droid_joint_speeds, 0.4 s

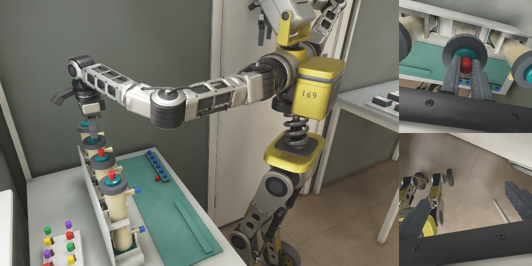R joints 9 120 25 122 -50 100 -148, 274 -320 1225, 3 -7 -100, 13 -99 7, 110. L joints 80 71 -66 71 -98 101 -119, 447 526 1054, 2 0 -100, 89 -45 2, 16. Torso joints 462. Base. Camera -291 1003 1503, 50 -72 -48, -82 -58 1

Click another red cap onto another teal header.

[0.02, -0.02, -0.01, 0.01, -0.01, 0.01, 0.00, 0.00, 0.05, 0.00, 0.02, 0.01, -0.01, 0.06, 0.01, 1.00, 0.000, 0.000, 0.000, 0.000]
